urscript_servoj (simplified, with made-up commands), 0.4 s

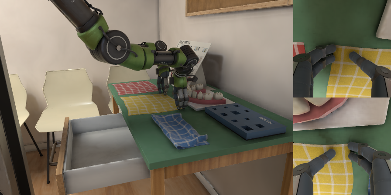R joints -20 32 53 39 -73 102, 620 42 797, 1 -1 -100, 1 -100 1, 23, tips 0 -21 144, 12 19 146, -12 19 146. L joints 12 30 56 39 -95 78, 630 273 796, 0 1 -100, 1 -100 -1, 25, tips 0 22 144, 12 -20 146, -12 -21 146. Torso joints 642. Base. Camera 208 -864 1147, 26 92 -30, 96 -28 -4
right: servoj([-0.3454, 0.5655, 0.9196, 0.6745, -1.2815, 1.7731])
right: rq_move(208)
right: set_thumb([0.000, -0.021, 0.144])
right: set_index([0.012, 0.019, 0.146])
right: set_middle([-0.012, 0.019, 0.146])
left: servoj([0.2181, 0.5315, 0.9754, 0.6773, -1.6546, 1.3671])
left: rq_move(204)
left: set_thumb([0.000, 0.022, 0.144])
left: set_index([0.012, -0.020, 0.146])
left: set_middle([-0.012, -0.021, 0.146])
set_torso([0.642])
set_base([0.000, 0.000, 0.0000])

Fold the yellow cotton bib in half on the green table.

right: servoj([-0.3545, 0.5707, 0.9051, 0.6700, -1.2695, 1.7762])
right: rq_move(255)
right: set_thumb([0.000, 0.001, 0.136])
right: set_index([0.012, 0.000, 0.140])
right: set_middle([-0.012, 0.000, 0.140])
left: servoj([0.2098, 0.5238, 0.9831, 0.6735, -1.6482, 1.3744])
left: rq_move(255)
left: set_thumb([0.000, 0.000, 0.137])
left: set_index([0.012, -0.001, 0.140])
left: set_middle([-0.012, -0.001, 0.141])
set_base([0.000, 0.000, 0.0001])
